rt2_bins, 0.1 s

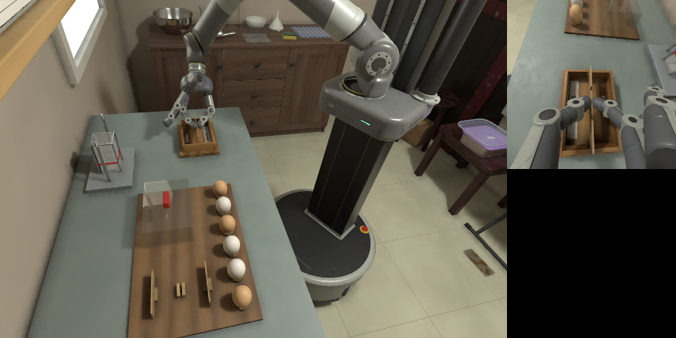R 448 -381 76, 41 50 -76, 83 -55 9, 0, tips 0 -12 175, 30 102 174, 0 10 177, -30 102 174. Base. Camera 940 376 676, -54 -50 -67, -73 68 7

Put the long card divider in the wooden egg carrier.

0 128 128 127 128 128 128 255 128 128 128 128 128 128 128 128 128 128 128 128 128 128 128
